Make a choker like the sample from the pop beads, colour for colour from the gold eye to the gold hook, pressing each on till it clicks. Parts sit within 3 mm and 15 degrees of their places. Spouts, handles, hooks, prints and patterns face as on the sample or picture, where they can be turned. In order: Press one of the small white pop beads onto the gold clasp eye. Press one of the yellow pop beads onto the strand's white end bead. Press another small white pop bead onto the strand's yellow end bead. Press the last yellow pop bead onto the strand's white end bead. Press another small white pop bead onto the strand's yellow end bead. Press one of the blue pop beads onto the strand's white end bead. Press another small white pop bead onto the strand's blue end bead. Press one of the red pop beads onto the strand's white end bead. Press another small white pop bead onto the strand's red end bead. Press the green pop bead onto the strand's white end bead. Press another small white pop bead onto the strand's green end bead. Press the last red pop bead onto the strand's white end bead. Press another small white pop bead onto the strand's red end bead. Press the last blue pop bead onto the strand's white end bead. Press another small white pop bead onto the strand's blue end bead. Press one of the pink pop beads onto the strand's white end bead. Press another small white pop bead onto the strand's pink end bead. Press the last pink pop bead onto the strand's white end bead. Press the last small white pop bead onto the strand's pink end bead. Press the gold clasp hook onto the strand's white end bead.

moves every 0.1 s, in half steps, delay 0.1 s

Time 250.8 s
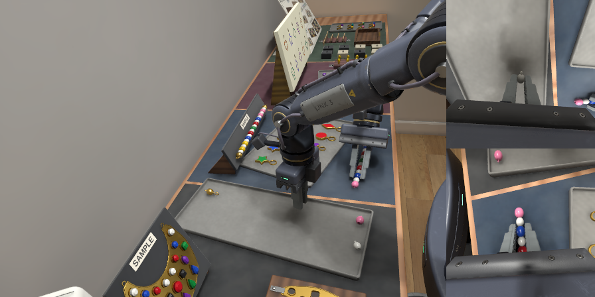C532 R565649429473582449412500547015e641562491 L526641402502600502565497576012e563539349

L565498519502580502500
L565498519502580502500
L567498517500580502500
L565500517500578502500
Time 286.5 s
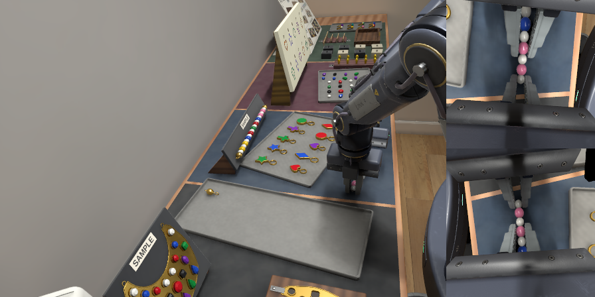C532 R565649429473582450412500548015e640562490 L559650418508599515588500453012e562540352

hold
hold
L500494496
L500486494
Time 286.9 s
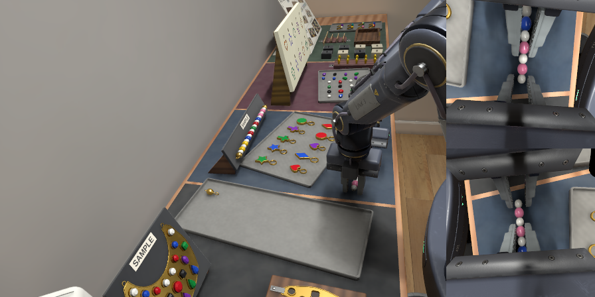C532 R565649429473582450412500547015e641562490 L559650418508599515588500453023e562540352

L497472492
L493460487500498500500
L479460488500492500500
L460470493498482498500
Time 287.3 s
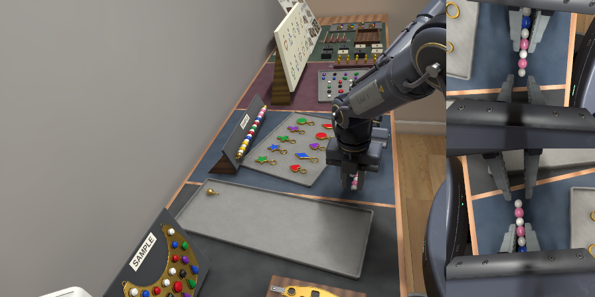C532 R565649429473582450412500547015e641562490 L558644417508599515589500453023e564539347

L434484503494466498500
L409492512490452495500
L394496519490442495500
L390496520490438495500
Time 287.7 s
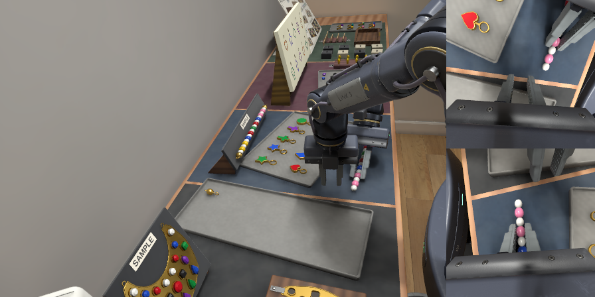C532 R565649429473582450412500548015e641562490 L543641418507599513597496478023e562540348

L384496522490436497500e474524556
L386496522490438497500
L386496522492438499500
L384496522492436499500
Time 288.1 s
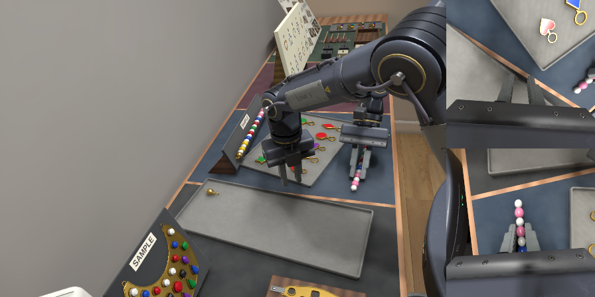C532 R565649429473582450412500547015e641562490 L519640422505600508597493523023e556544358

L386496522492436501500
L386496522492436501500
L386496522494436502500
L386496522494438502500
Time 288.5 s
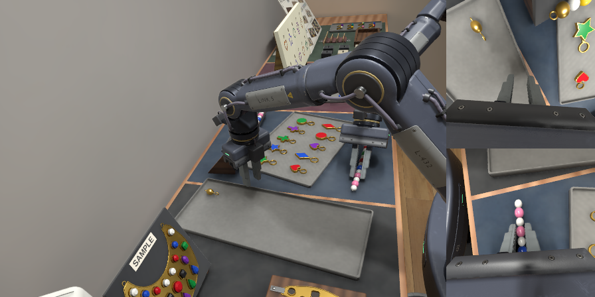C532 R565649429473582450412500547015e641562490 L496640426503600504577495563023e548554370

L390496522494440504500
L404496519496448504500
L427494513498460504500
L455496507500476504500
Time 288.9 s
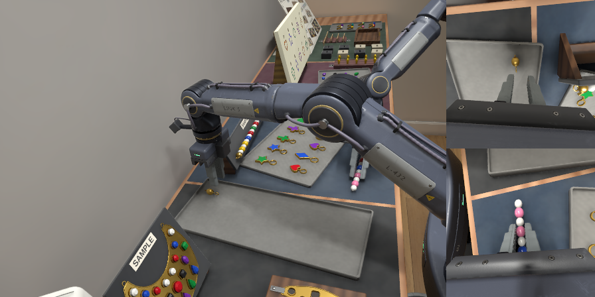C532 R565649429473582450412500547015e641561490 L475640430501600500546499589023e538572382

L482496505500490502500
L496496502
hold
hold
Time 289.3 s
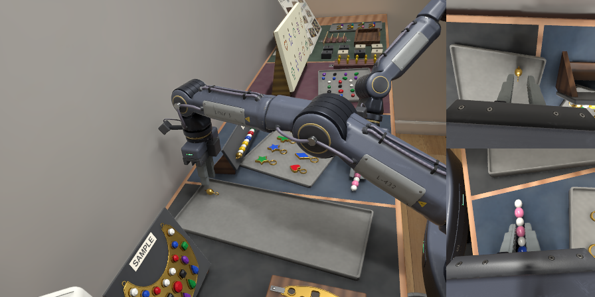C532 R565649429473582450412500547015e641561490 L471639431500600500540500592023e534582385

hold
hold
L502498498502500500477
hold
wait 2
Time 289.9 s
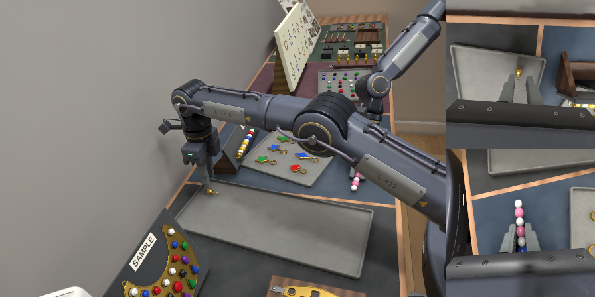C532 R565649429473582450412500547015e641562490 L471639431500600501540499592012e534581384

hold
hold
L500504496
L500512496500498502500
L502520496
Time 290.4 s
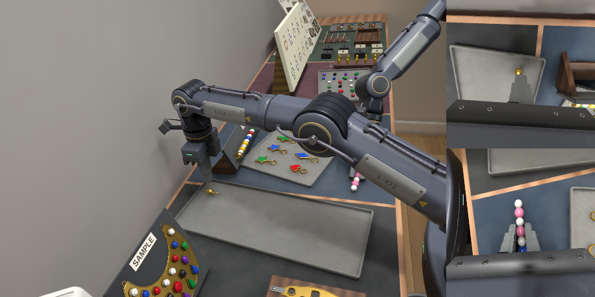C532 R565649429473582450412500547015e641562490 L470639431500600501540499592000e534581384

L502528498500498500500
L502528498
L500522498500498500500
L500510496
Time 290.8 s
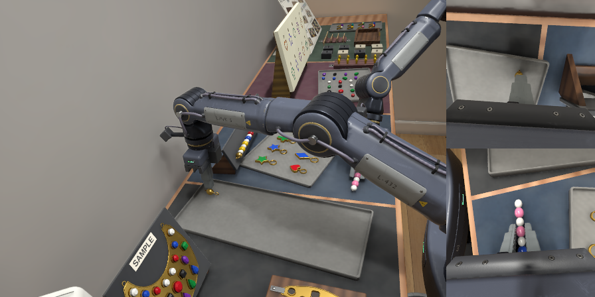C532 R565649429473582450412500547015e641562490 L470645431500600500539500592000e534581384

L500502494
L501502492
L497502488
L497502486
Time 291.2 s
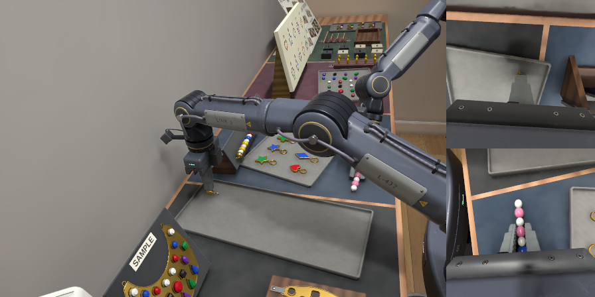C532 R565649429473582450412500547015e641562490 L470646431500600501538500592000e534581384

L495502484
L499504488
L499502490
L502498496
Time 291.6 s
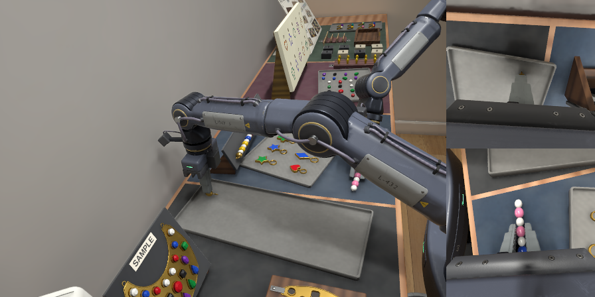C532 R565649429473582450412500547015e641562490 L469646428499600500538500593000e533580383

L502494496
L502490498
L502488498
L502488500500500500524
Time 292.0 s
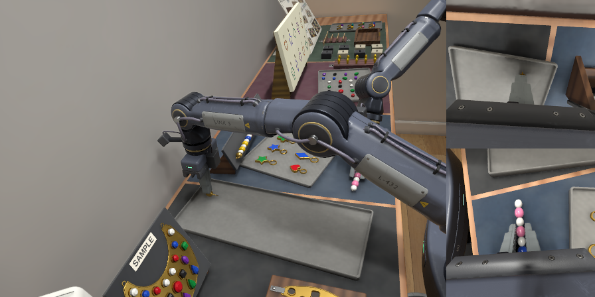C532 R565649429473582450412500547015e641562490 L469645428500600500538500593000e533580383

L502488500
L504488502
L504490502
L504492500
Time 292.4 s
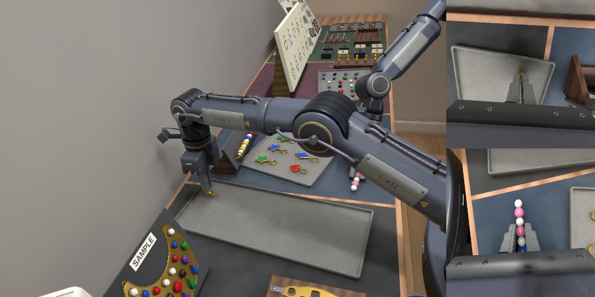C532 R565649429473582450412500547015e641561490 L469643428500600500538500593010e533580383

L502496498
hold
hold
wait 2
L502498498502498502500
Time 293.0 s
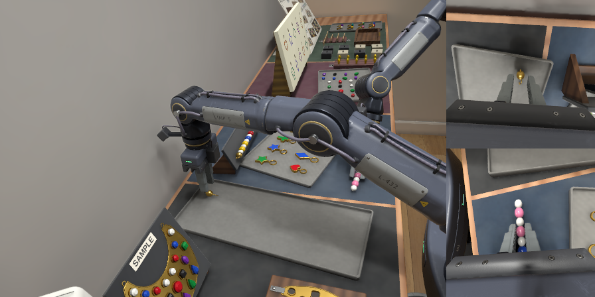C532 R565649429473582450412500547015e641561490 L469642429500600500538500593024e534580383

L502496498502498506500
L504494498503494512500
L504496498507490521500
L506498496508488525500
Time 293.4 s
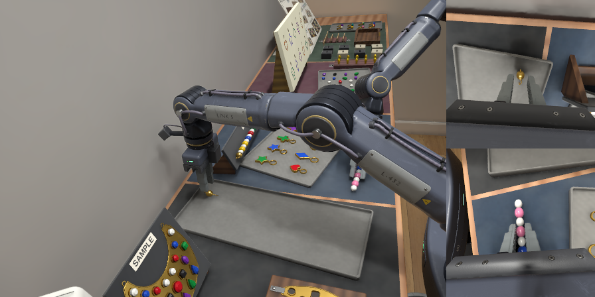C532 R565649429473582450412500547015e641561490 L470642429496600501536500593024e536576382

L506498494510488523500
L504498496507492517500
L502498496503496510500
L502500500502498504500
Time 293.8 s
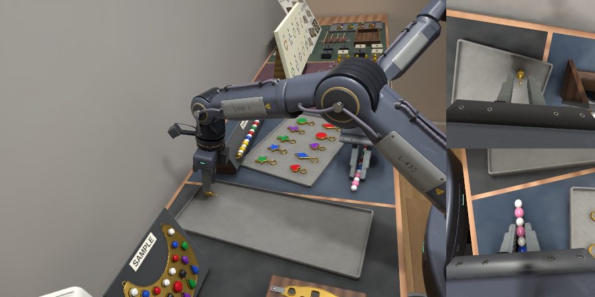C532 R565649429473582450412500547015e641562490 L470642428481598506529500596024e543564379

hold
hold
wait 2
L502506498500502500500
L502516496
